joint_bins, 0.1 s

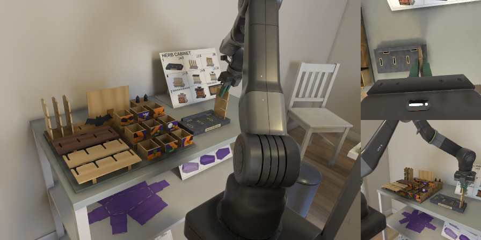R joints 39 47 66 16 51 -47, 553 -418 141, 34 0 -94, -1 -100 0, 9. Torso joints 469. Base. Camera -162 448 547, 68 -58 -45, -62 -78 7

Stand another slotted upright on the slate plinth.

128 128 128 128 128 128 55 128 128 128 128
